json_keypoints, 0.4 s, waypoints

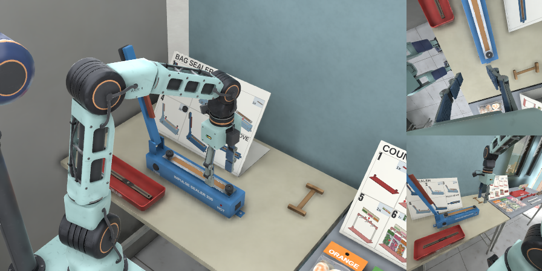R 423 -86 206, 1 0 -100, 99 -11 1, 70. Base. Camera -425 -657 1143, 63 47 -62, 61 -80 1
{"arm": {"points": [421.9, -85.7, 325.6, 378.0, -81.0, 205.3, 467.4, -91.3, 206.0]}, "base": [0.0, 0.0, 0.000]}

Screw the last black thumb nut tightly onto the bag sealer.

{"arm": {"points": [420.7, -86.9, 326.7, 376.0, -81.3, 206.7, 465.3, -92.0, 206.6]}, "base": [0.0, -0.1, 0.000]}
